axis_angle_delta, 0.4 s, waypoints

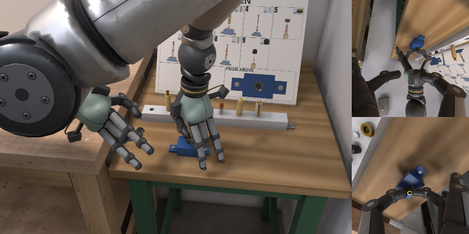R 338 -436 856, 2 7 -100, -85 -53 -5, 6, tips 0 -14 129, 23 89 140, 0 9 131, -23 79 145. L 295 -329 954, 15 -81 -57, 99 12 8, 36, tips 0 28 129, 23 -103 129, 0 -26 130, -23 -103 129. Base. Camera -276 -383 1405, 79 -3 -61, -7 -100 -4

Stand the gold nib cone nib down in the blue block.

right position: 0.1 0.1 -0.5; rotation: -0.55 0.84 0.01 5.7; gripper: 0.0; thumb: 0.0 0.5 -0.2; index: 0.0 0.1 0.0; middle: 0.0 -0.6 -0.3; ring: 0.0 0.0 0.0
left position: 0.0 0.0 0.0; thumb: 0.0 -0.1 0.0; index: 0.0 0.0 0.1; middle: 0.0 0.0 0.0; ring: 0.0 0.0 0.1
base: 0.0 0.0 0.0
